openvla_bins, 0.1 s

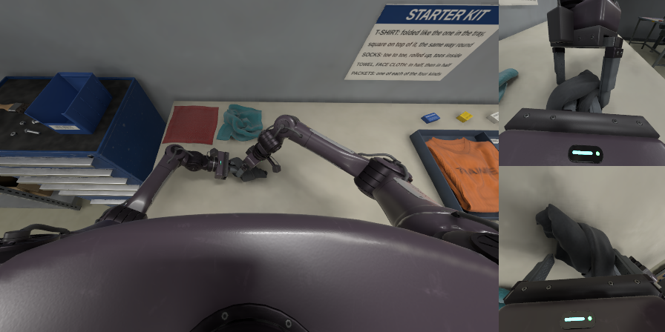R -7 5 741, -39 43 81, -63 52 -58, 110. L -26 12 733, 94 15 31, 0 91 -43, 15. Base. Head 0 63. Camera 714, 0 -45 -89

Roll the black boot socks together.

128 128 128 128 128 128 254 127 128 128 128 128 128 40 128 128 128 128 128
